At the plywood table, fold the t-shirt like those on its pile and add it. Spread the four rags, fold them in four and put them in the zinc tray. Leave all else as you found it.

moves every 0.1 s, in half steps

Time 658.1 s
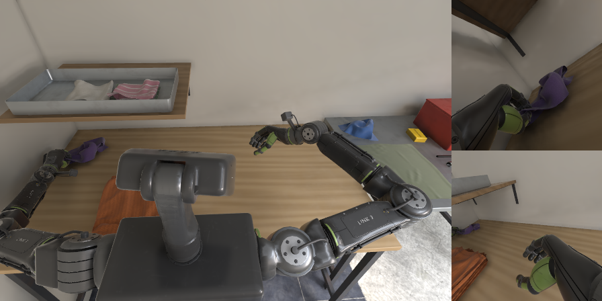C540 R531640422430571490485500599038t515520624i521573626m504574626r487574622l473576609e614622342 L326690453485576563518564426000t516452620i521443624m504443623r487444622l472442610e357652334

hold
Lm501504499l500502500
Lt503483492
Li500516494
L503496500m500505498r500501500
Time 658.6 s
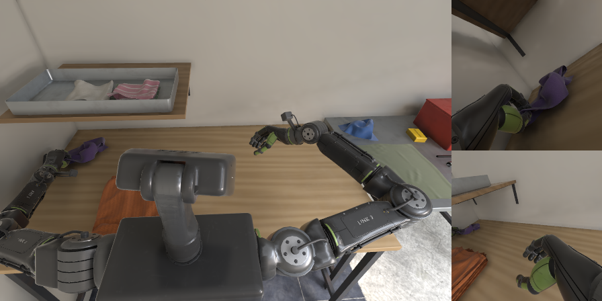C540 R531640422430571490485500599038t515520624i521573626m504574626r487574622l473576609e614622342 L326690453485576563518564426000t516452620i521442625m504443624r487446622l472444610e357652334

L506490500t503483491l500501500
L507484495497500500500t503482491m500506498
L509480490r500501499
L512478487496498499500i497516493
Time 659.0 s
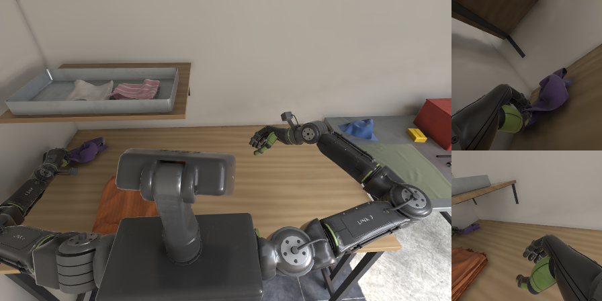C540 R531640422430571490485500599038t515520624i521573626m504574626r487574622l473576609e614622342 L328687452485577562518564425000t516451620i523443625m504445624r487447622l472445610e355646333

L515478486i497517493r500501500l500501500
L513474485496496499500
L516478485494496498500m501505498
L515474486t503482490
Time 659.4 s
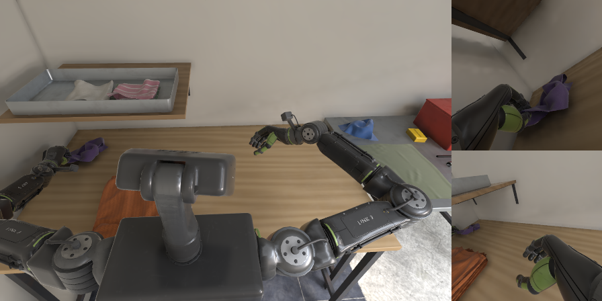C540 R531640422430571490485500599038t515520624i521573626m504574626r487574622l473576609e614622342 L331682450484579559521561423000t515451620i520443625m504445624r487448622l472446610e353634332

L515480489496500499500
L511484491
L505490494497498500500
hold
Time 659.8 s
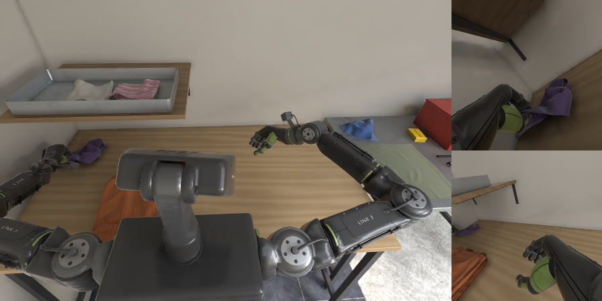C540 R531640422430571490485500599038t515520624i521573626m504574626r487574622l473576609e614622342 L333680448484581557522559422000t515451620i520443625m504445624r487448622l472446610e353629330

hold
hold
hold
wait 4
L514494505
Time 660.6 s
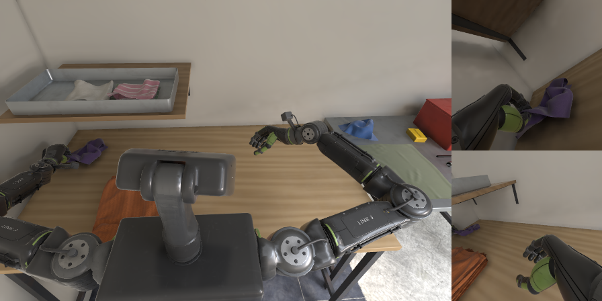C540 R531640422430571490485500599038t515520624i521573626m504574626r487574622l473576609e614622342 L333680448484581556522559422000t515451620i520443625m504445624r487448622l472446610e353629331

L529492510499498499500
L545488513497496497500
L556486515496496499500e504492514
L562488518496498499500
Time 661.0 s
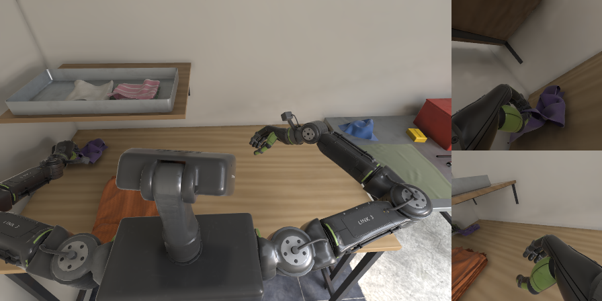C540 R532640422430571490485500599038t515520624i521573626m504574626r487574622l473576609e614622342 L343678451484583554525556421000t515451620i520443625m504445624r487448622l472446610e354627333

L563492516496498499500
L563490516497498500500e507498519
L562492515496500499500
L563494513
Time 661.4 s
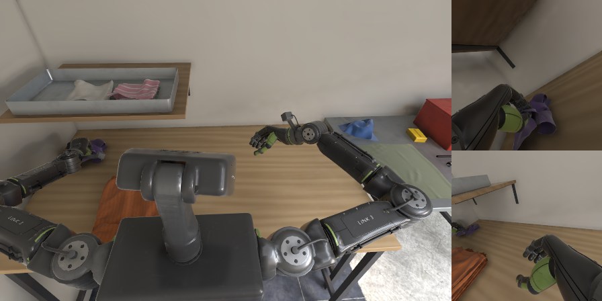C540 R532640422430571490485500599038t515520624i521573626m504574626r487574622l473576609e614622342 L357677454484584551525554419000t515451620i520443625m504445624r487448622l472446610e355626338

L563492513497500500500
L563496513
L563496513499502499500
L564498512e514492529
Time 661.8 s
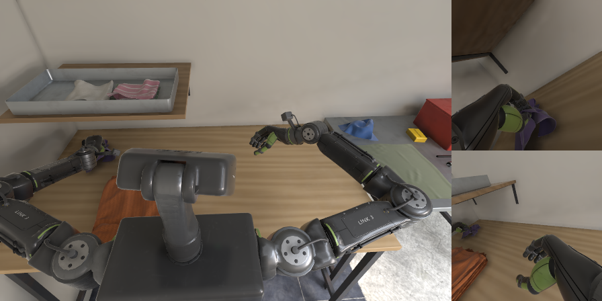C540 R532640422430571490485500599038t515520624i521573626m504574626r487574622l473576609e614622342 L370676457485585550525552418000t515451620i520443625m504445624r487448622l472446610e358625344

L563496510499502499500e516490530
L563496510499504501500e517490532
L562496512500504500500
L563498510499504499500
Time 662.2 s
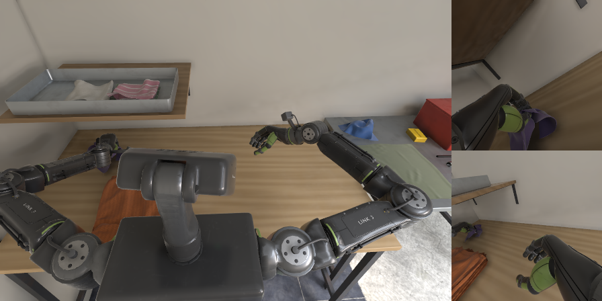C540 R532640422430571490485500599038t515520624i521573626m504574626r487574622l473576609e614622342 L384676460486586550523552418000t515451620i520443625m504445624r487448622l472446610e361623350

L563498508499504499500
L563496508499504499500
L563498508499504499500e523490531
L564498509499504501500
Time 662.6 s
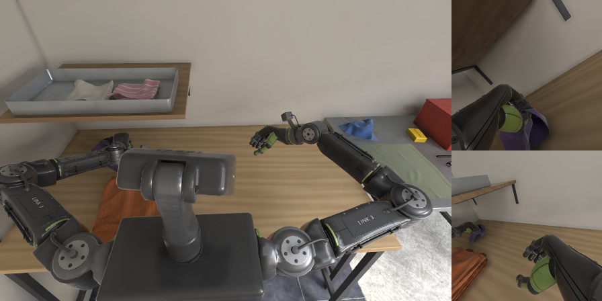C540 R532640422430571490485500599038t515520624i521573626m504574626r487574622l473576609e614622342 L398676462488586549521550416000t515451620i520443625m504445624r487448622l472446610e366623357

L563498508499504501500
L564498506
L563498505499502499500
L563496508e535494536
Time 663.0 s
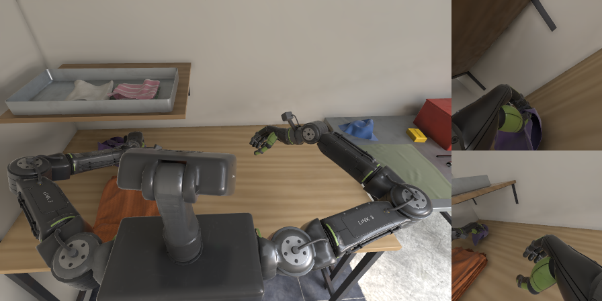C540 R532640422430571490485500599038t515520624i521573626m504574626r487574622l473576609e614622342 L412676464489587548519549415000t515451620i520443625m504445624r487448622l472446610e372622364

L561496506499502499500e536490535
L563496505e536492532
L563498505
L564498506499502499500
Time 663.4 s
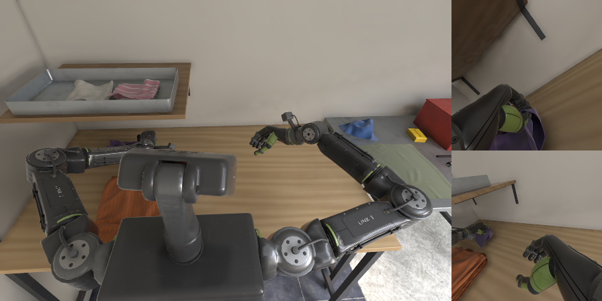C540 R532640422430571490485500599038t515520624i521573626m504574626r487574622l473576609e614622342 L425676465490588547519548415000t515451620i520443625m504445624r487448622l472446610e379621371

L563498505
L561496503499502501500
L561498503e544496529
L550498501e538494523
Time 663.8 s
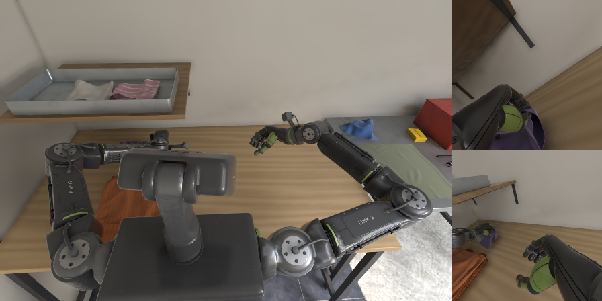C540 R532640422430571490485500599038t515520624i521573626m504574626r487574622l473576609e614622342 L439676466490588546518548414000t515451620i520443625m504445624r487448622l472446610e388621377

L534496501499500499500
L517498499
hold
hold
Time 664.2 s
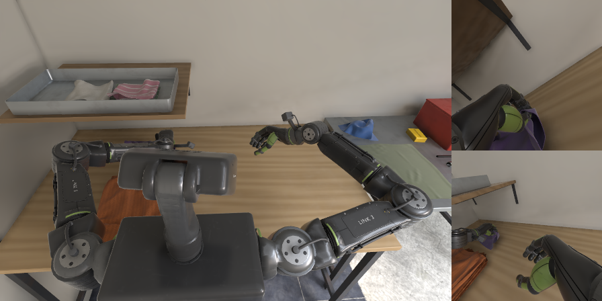C540 R532640422430571490485500599038t515520624i521573626m504574626r487574622l473576609e614622342 L442676466490588546518547413000t515451620i520443625m504445624r487448622l472446610e392621379

hold
hold
hold
L496498499
hold
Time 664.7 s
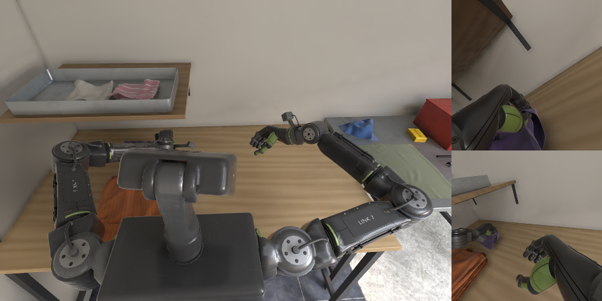C540 R532640422430571490485500599038t515520624i521573626m504574626r487574622l473576609e614622342 L442676466490588546518547413000t515451620i520443625m504445624r487448622l472446610e392621379

hold
hold
hold
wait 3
B500497500
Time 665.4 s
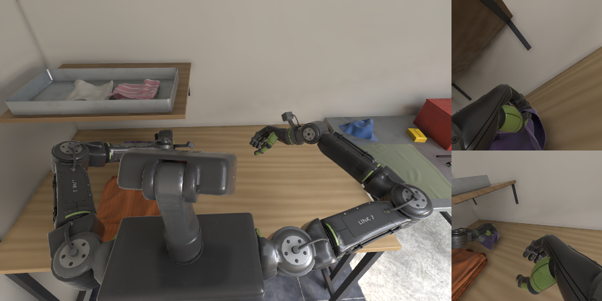C540 R532640422430571490485500599038t515520624i521573626m504574626r487574622l473576609e614622342 L442676466490588546518547413000t515451620i520443625m504445624r487448622l472446610e392621379

B499488500
B497474500
B495461500
B494452499
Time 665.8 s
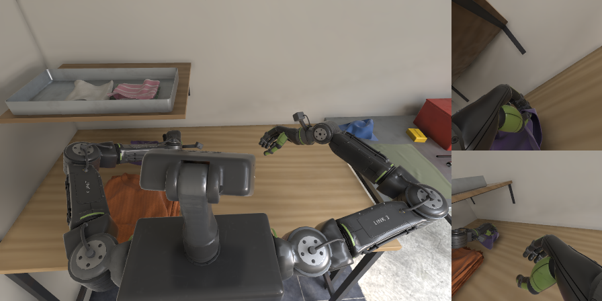C540 R544640421430571490485500599038t515520624i521573626m504574626r487574622l473576609e624622341 L454677466491588546518547413000t515451620i520443625m504445624r487448622l472446610e402621379

B494448499
B495449500
B495454500
B496464500
